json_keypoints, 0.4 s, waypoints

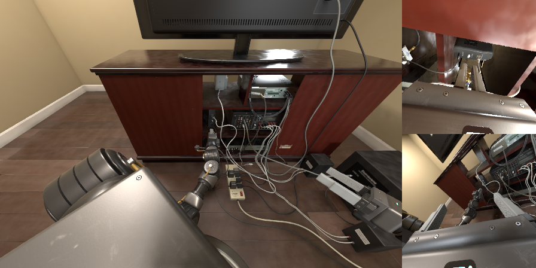R 493 -48 489, 25 97 -7, 87 -25 -43, 110. L 622 472 254, 74 67 -3, 6 -3 100, 11. Head 45 41. Camera 110 59 812, 53 53 -66, 70 -71 0
{"right": {"points": [463.6, -163.5, 496.9, 436.9, -31.2, 516.7, 549.3, -63.8, 460.3]}, "left": {"points": [532.6, 391.4, 256.9, 622.5, 471.4, 269.5, 620.7, 472.3, 238.1]}, "head": [0.780, 0.722]}

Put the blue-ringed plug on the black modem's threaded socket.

{"right": {"points": [463.7, -163.6, 496.9, 436.9, -31.3, 516.7, 549.4, -63.9, 460.3]}, "left": {"points": [585.9, 423.1, 254.4, 670.6, 508.4, 261.9, 669.4, 508.9, 241.5]}, "head": [0.782, 0.721]}
